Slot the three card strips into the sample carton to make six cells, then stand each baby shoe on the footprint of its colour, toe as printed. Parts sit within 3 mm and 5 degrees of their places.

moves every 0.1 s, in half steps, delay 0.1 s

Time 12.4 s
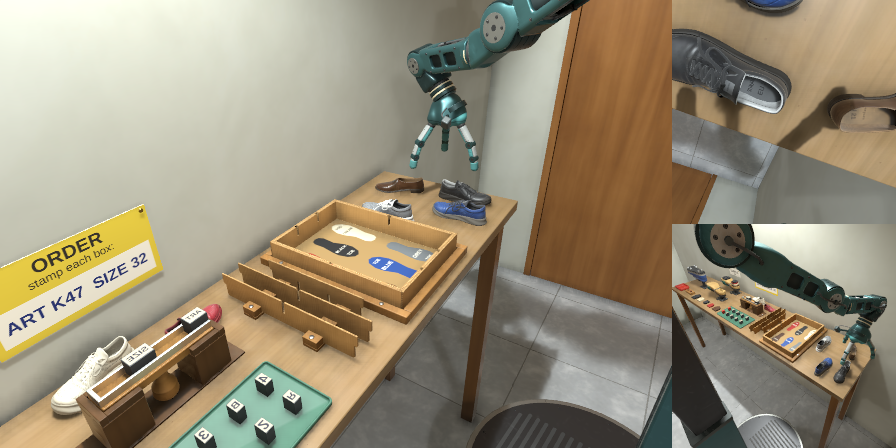C529 R563607517500600500428500569148t500416653i573542653m427542653e580526475

hold
R481502508510502505500t500506500i495497500m505497500
R453506518529504514500t500512500i490494500m510494500
R435500517542506519500t500511500i490494500m510494500
R428488508544512524500t500509500i491495500m509495500
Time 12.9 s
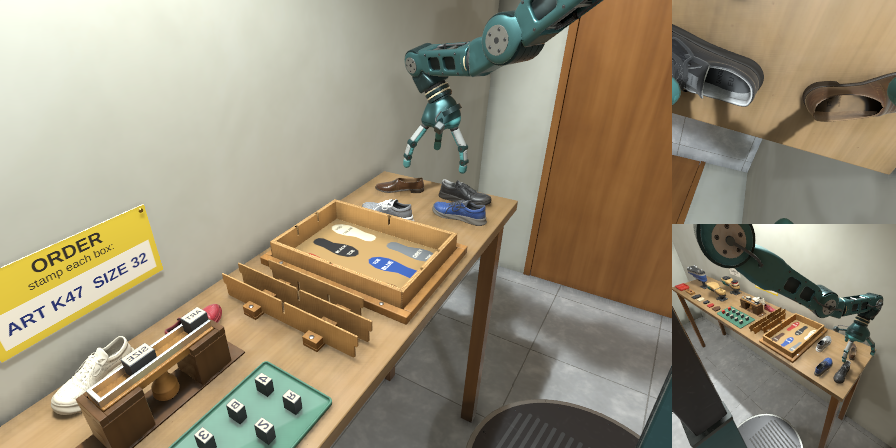C529 R556608520494599514429486569134t500424653i565538653m435538653e580531471

R426480500544516528500t500506500i491495500m509495500
R425468488545528534500t500505500i491495500m509495500
R424456474544538543500t500505500i491495500m509495500
R430454458534548547500t500507500i491495500m509495500
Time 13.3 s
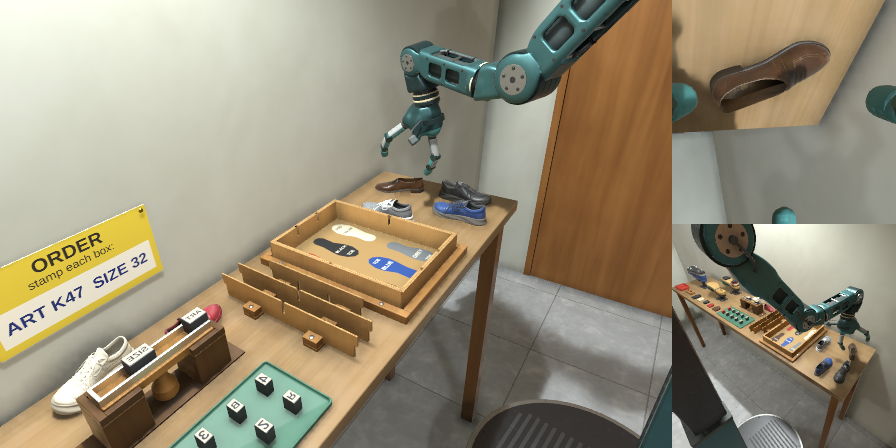C529 R540602520479585548449449569113t500433653i555532653m445532653e583545455

R439460447520556551500t500508500i491495500m510495500
R451474440504560550500t500508500i490494500m510494500
R461490435490562545500t500508500i490494500m510494500
R466508431477564540500t500508500i490494500m510494500
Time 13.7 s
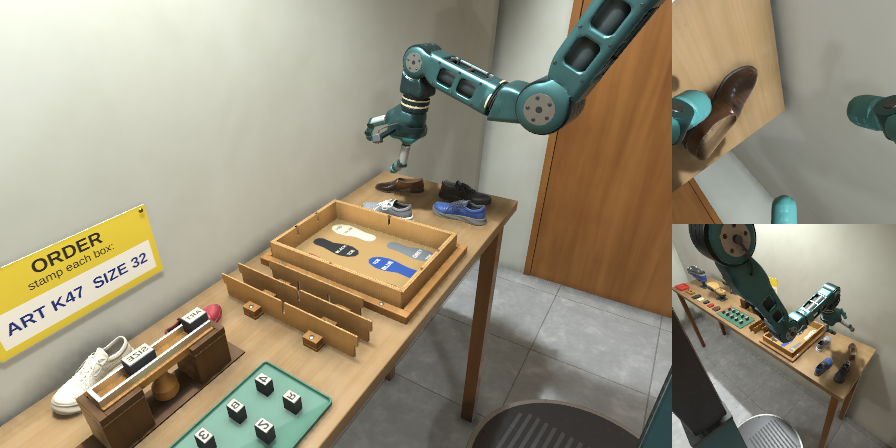C529 R527594509476571566501432573090t500442653i544525653m456525653e588553440

R470522426469562535500t500508500i490494500m510494500
R472530422460560529500t500508500i489494500m511494500
R473538416454560524500t500511500i489494500m511494500
R475540410451558518500t500512500i489493500m511493500
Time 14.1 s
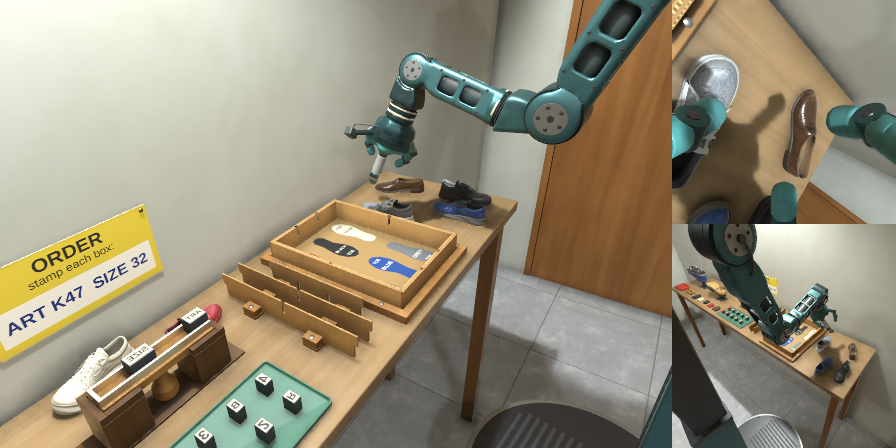C529 R521599492487582556551457575065t500452653i532519653m468518653e589555434

R476542406447556512500t500513500i489493500m511493500
R476540404445556509500t500513499i489494499m510494499
R474534404444554505500t500513499i494497499m506497499
R479526415450544502500t500513500i496498500m504498500
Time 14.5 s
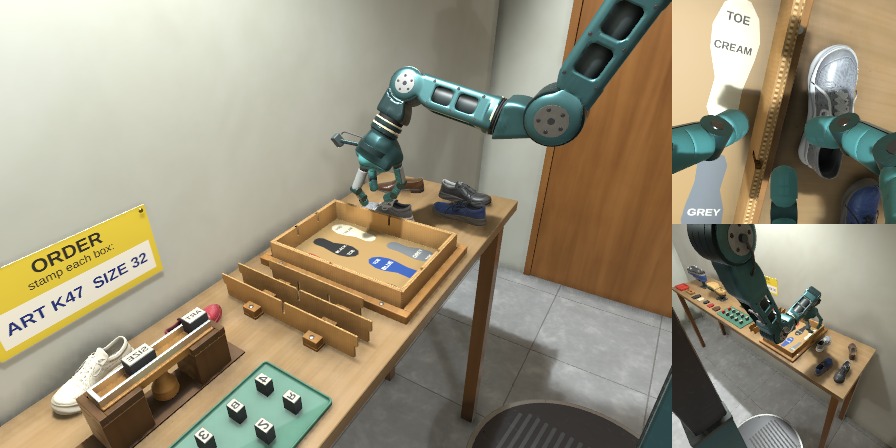C529 R515608470497597524582489556035t500468653i519511653m480511653e587555432

R485518437462532499500t500507500i498499499m502499499
R491510463478518498500t500507497i487493495m513493495
R497502486492508501500t500503500i499499500m501499500
R502500498498502500500t500505499i495497498m505497498
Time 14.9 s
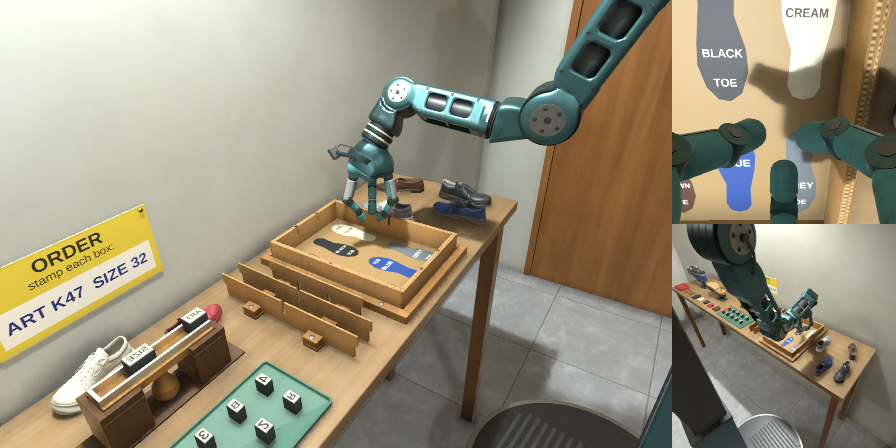C529 R512612458500600500592499540017t500479651i513507650m487507650e585555431

Rt500497501i505503502m495503502
Rt500500501
B501500506
B503500518
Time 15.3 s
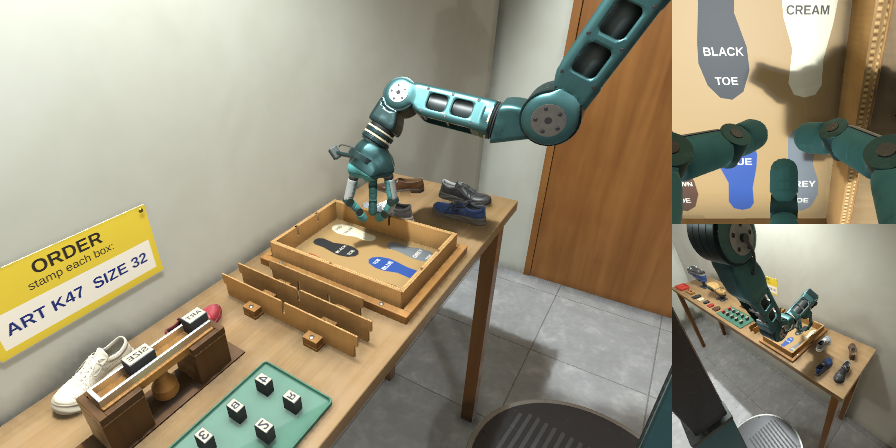C529 R512612457500600500592500540021t500480652i516509652m484509652e585555431

Rt500501500 B506500533
R498500498 B508500547
B509501558
R498502498 B511501567
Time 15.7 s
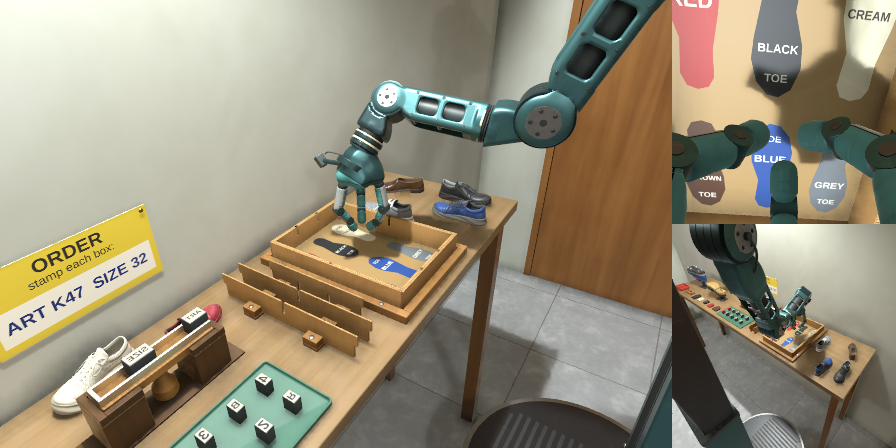C529 R505612447500600500587500549021t500480653i516509652m484509652e581555429

B512501571
R500500498 B512501573
B512501572
B512501567
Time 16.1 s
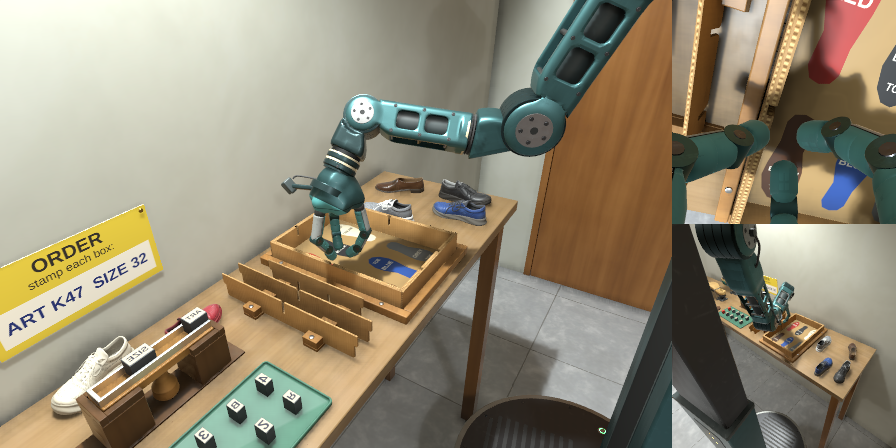C529 R494612422500600500575500567021t500480652i516509652m484509652e573555421

B510501559
B508501550
B506500537
R500498502 B504500523
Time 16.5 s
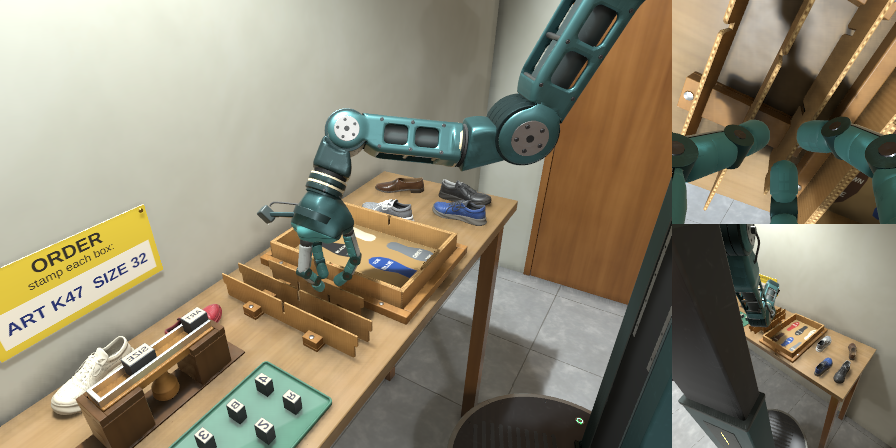C529 R489612401500600500562499578021t500480652i516509652m484509652e566555414

hold
R500500504
hold
hold
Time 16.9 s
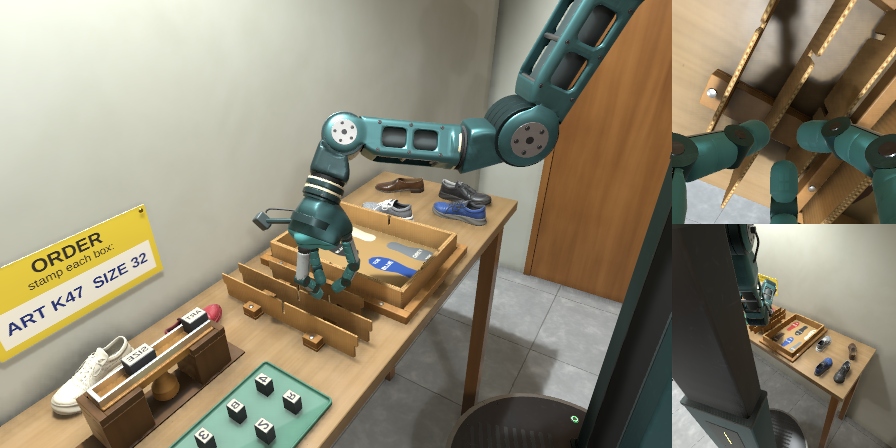C529 R488612399500600500560500580021t500480652i516509652m484509652e565555412

hold
hold
R465500495
R431500488
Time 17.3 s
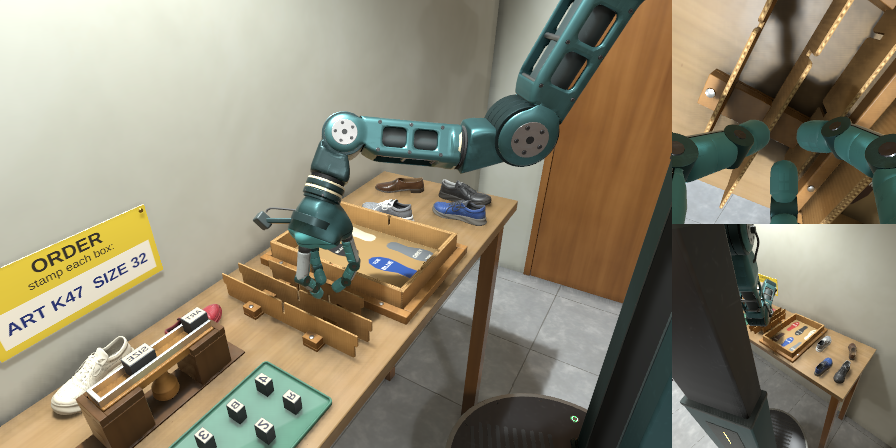C529 R488612399500600500560500580021t500480652i516509652m484509652e565555412

R419498487
R429500488500498500500
R455498492
hold
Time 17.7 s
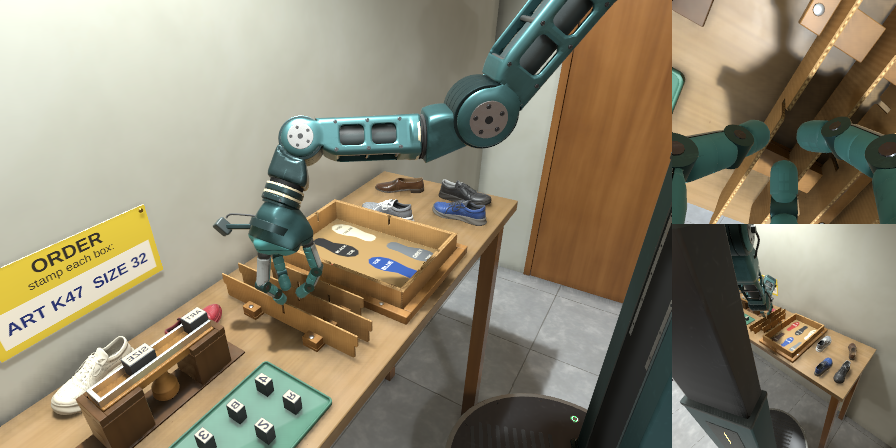C529 R471612396501600500559499580021t500480652i516509652m484509652e547545411

hold
hold
hold
hold
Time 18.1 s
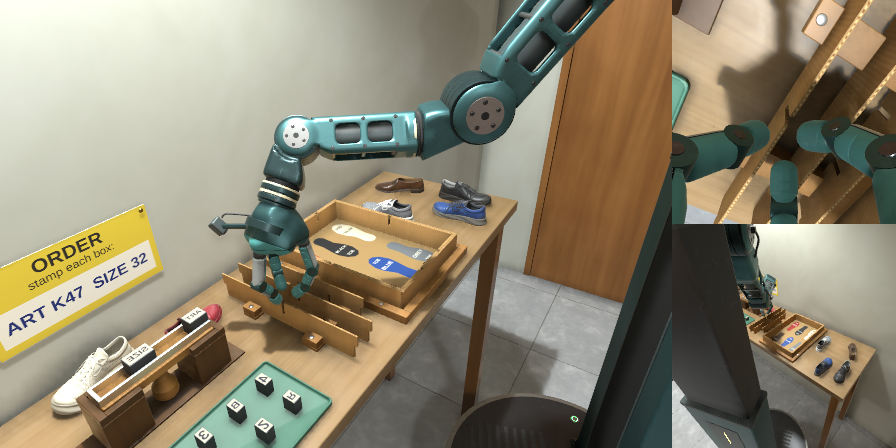C529 R472612396500600500559500580021t500480652i516509652m484509652e547545411

R496502500
R496502500
hold
hold
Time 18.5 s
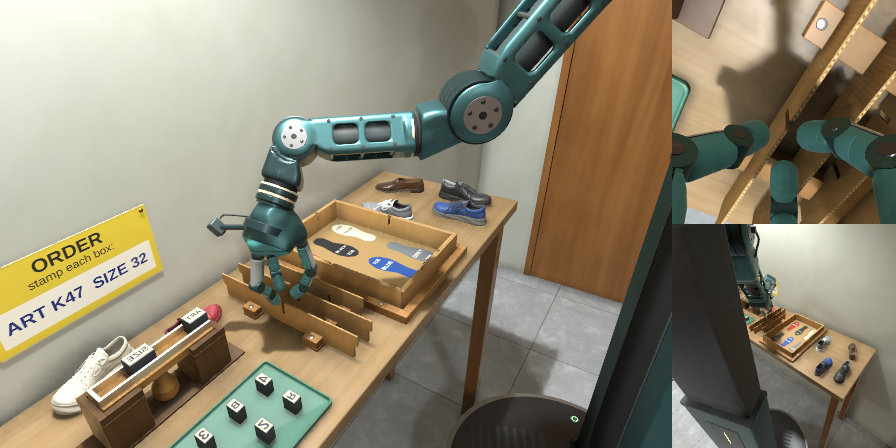C529 R471612396500600500559500580021t500480652i516509652m484509652e547545411

R501518508
R499536514500502500500
R499536510
R498526504
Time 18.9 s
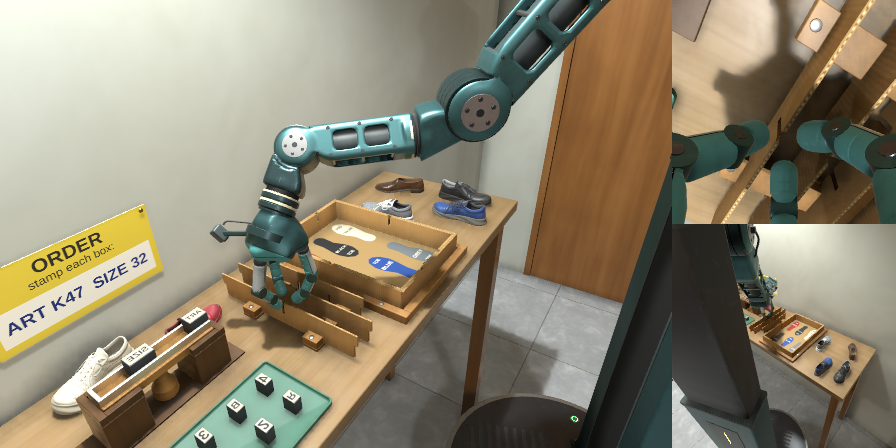C529 R471617398501600500560499580021t500480652i516509652m484509652e546544411

R500514500
hold
hold
hold
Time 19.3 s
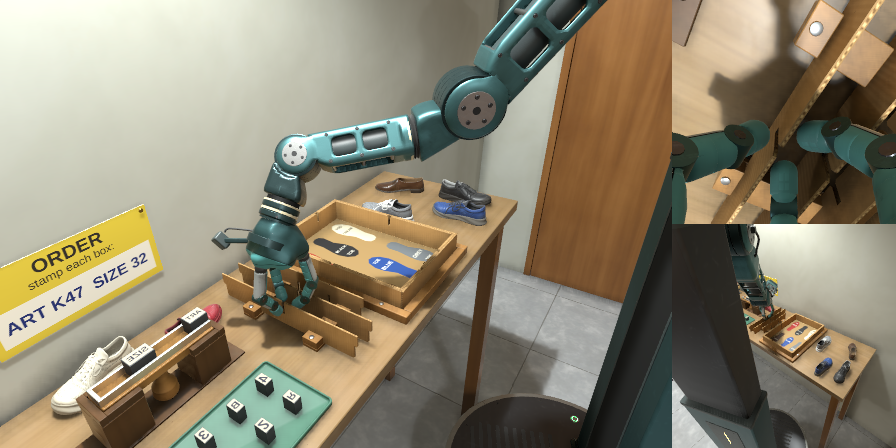C529 R471619398500600500560500580021t500480652i516509652m484509652e545543412

hold
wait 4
Rt500505500i497498501m503498501
hold
Rt500505500i496498500m504498500
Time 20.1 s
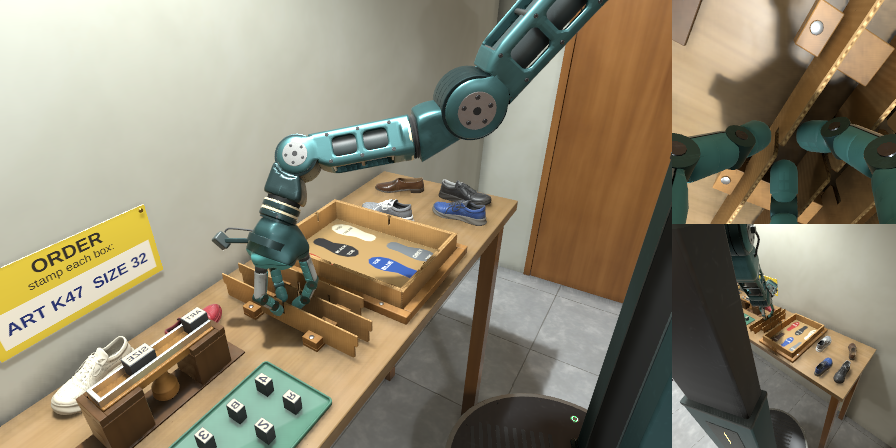C529 R471619398500600500560500580019t500483653i515509653m485509653e545543412

Rt500505500i495497500m505497500
Rt500505500i495497500m505497500
Rt500505500i495497500m505497500
Rt500501500i495497500m505497500
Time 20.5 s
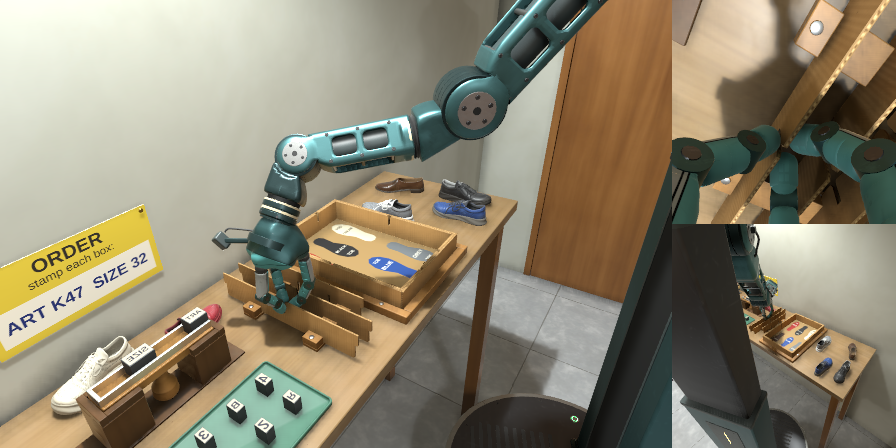C529 R471619398500600500560500580007t500488653i511506653m489506653e545543412

Rt500500499i499500499m506497499
Rt500505498i495497497m505497497
Rt500511495i490494493m509495493
Rt500516492i485491490m514492490
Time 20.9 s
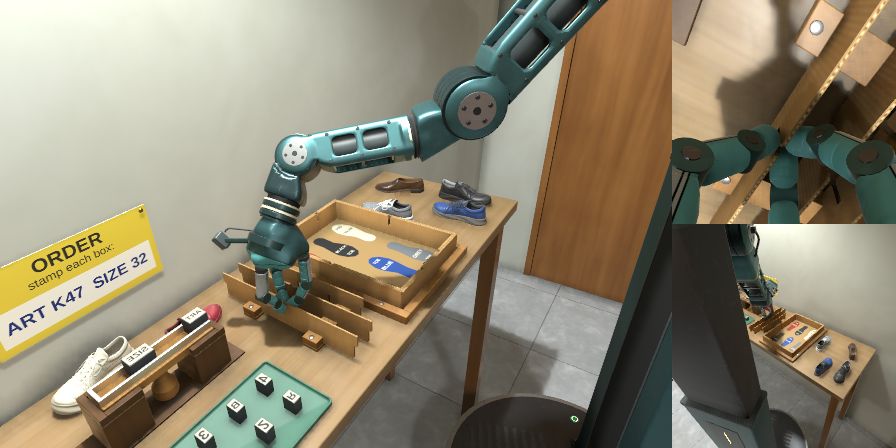C529 R471619398500600500560500580003t500488653i508505652m493504653e545543412

Ri485491490m515491490
Rt500515492i486491491
Ri487491491
R500480500i487491492m514491491
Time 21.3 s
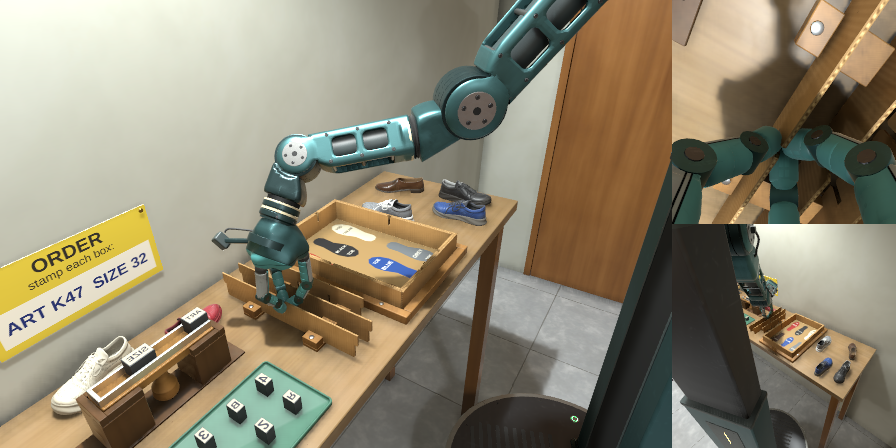C529 R471619398500600500560500580001t500490653i507504651m493504652e545543412

R500448500i487491492m513491491
R511426515i487491492m513491491
R534424543i487491491m513491490
R554446570i487491491m513491490
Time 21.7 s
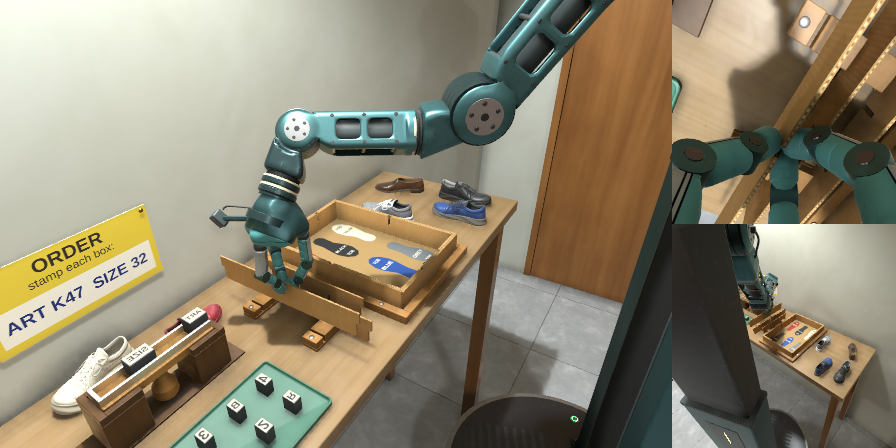C529 R474606402500600500560500580000t500490653i506504652m493504652e551547413

R567478589i488491491m513490491
R572500598i488490491m513490491
R575508602i488490491m513490491
R575508602i488490492m513490491
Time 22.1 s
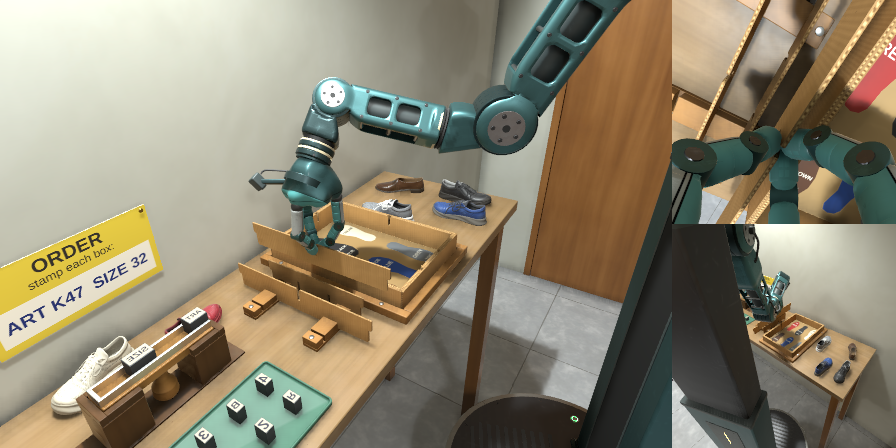C529 R487603419500600500560500580000t500490653i506504652m493504652e560552418

R574508600i488490492m513490491
R574508600i489490492m512490491
R574506600i488490491m512489491
R567506589i489490491m512489491
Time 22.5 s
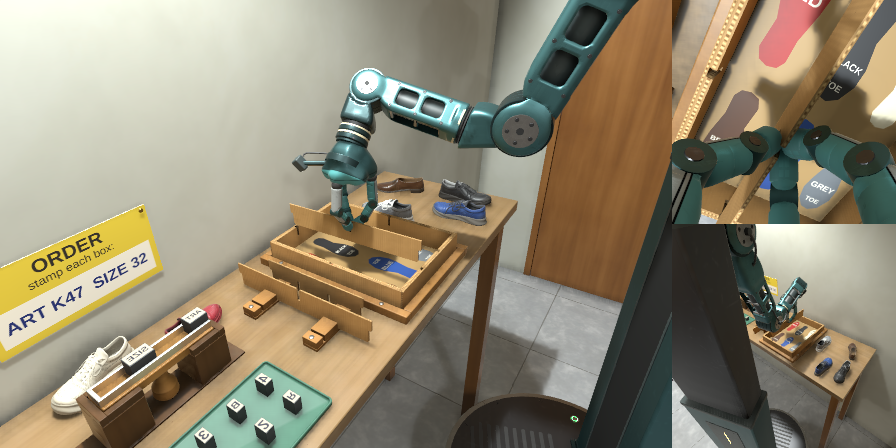C529 R505605443500600500560500580000t500490653i506504652m493504652e573556425

R554504572i489490492m512489491
R534504547i489490492m512489491
R514502519i489489492m512489491
R502500504500500500500i489489492m512489491
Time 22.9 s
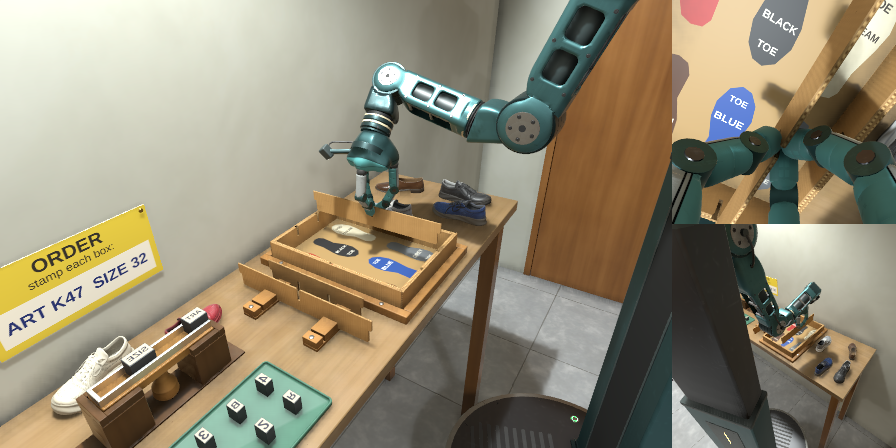C529 R513606454500600500560500580000t500490653i506504652m493504652e576557428

Ri489489492m512489491
Ri489489492m511489491
R500504498i490489492m511489491
R498510498498502504500i490489492m511488491
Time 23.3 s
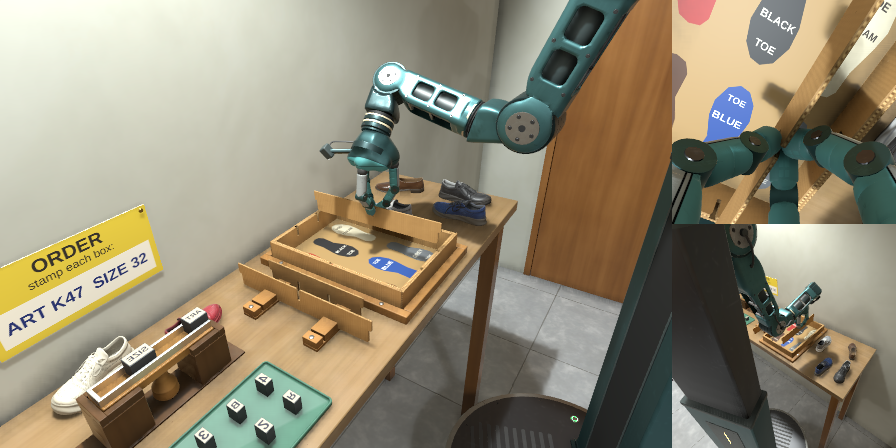C529 R513606454500600500560500580000t500490653i506504652m493504652e576557428

R498516498496502504500t500515491i490489492m511488491
R500522498i490489492m511488491
R500528500i490489492m511488491
R500530500500500502500i490489493m511488492
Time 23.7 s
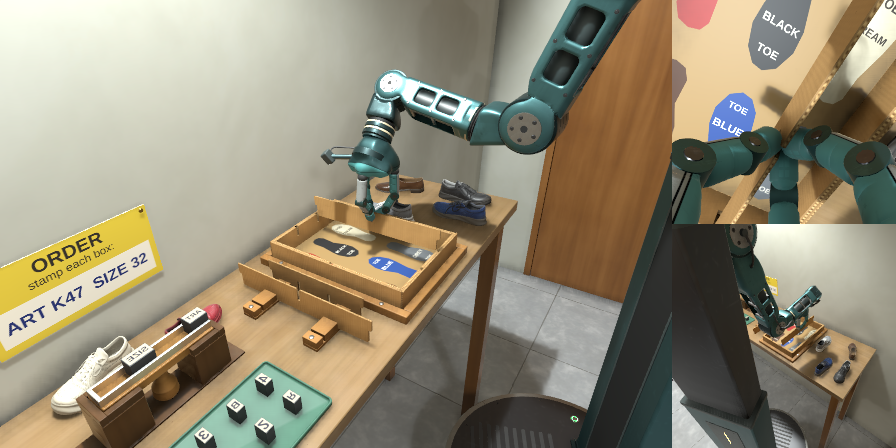C529 R513611454498600498561503579000t500490652i506504652m493504652e577557428

R500528500i490489493m510488492
R500524500t500516492i490489493m510488492
R500516502i490489492m510488491
R500508500i491489492m510488491
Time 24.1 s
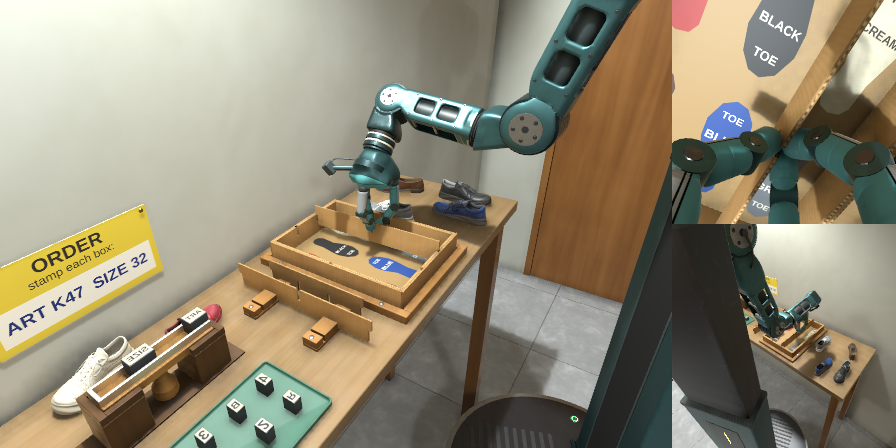C529 R513615454497600498561503579000t500490652i506504652m493504652e577557428

R500502500i491489492m510488492
Rt500516491i491489492m510488492
Ri491489493m510488492
R500504500i491489493m510488492
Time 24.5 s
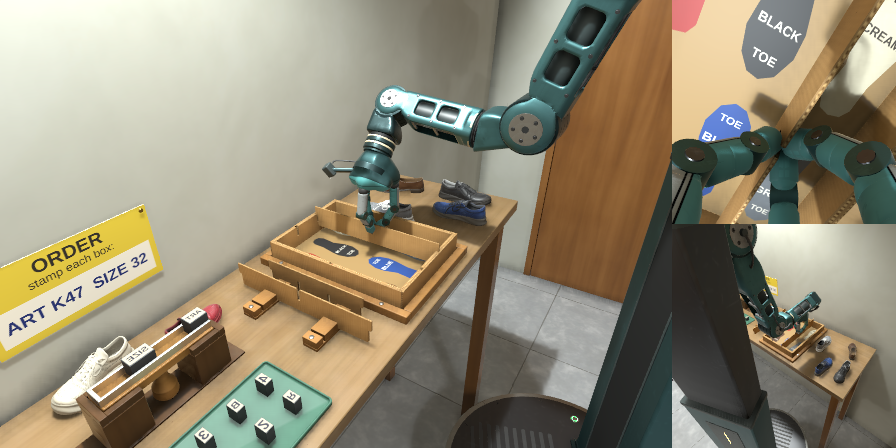C529 R513616454497600498561503579000t500490653i507504652m493504652e577557428

R500512500i491489493m510488492
R500518500i491489493m510488492
R500520500i491489493m509488492
R500514500i492488493m509488492
